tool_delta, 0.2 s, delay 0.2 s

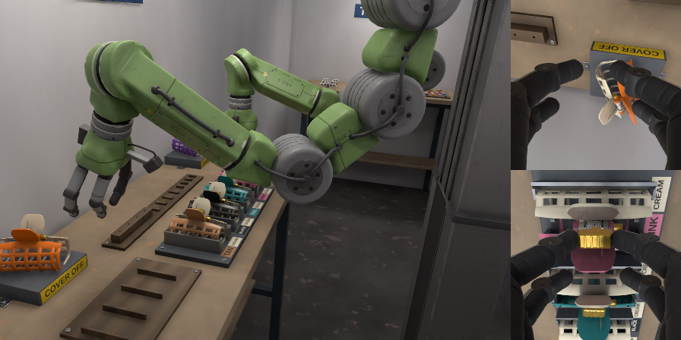R -30 377 1073, 0 100 0, 97 0 -23, 24, tips 19 -20 147, 18 20 146, -18 29 147, -18 -29 147. L -259 313 657, -29 92 25, -25 17 -95, 20, tips 19 18 147, 18 -18 147, -18 -40 147, -18 41 147. Base. Camera 1333, 2 35 94, 100 -4 0

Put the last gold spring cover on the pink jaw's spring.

R499499514500500499485t500503499i500495498m500500500r500500500 L500500500500500500499t500500500i500500500m500500500r500500500 B500500500
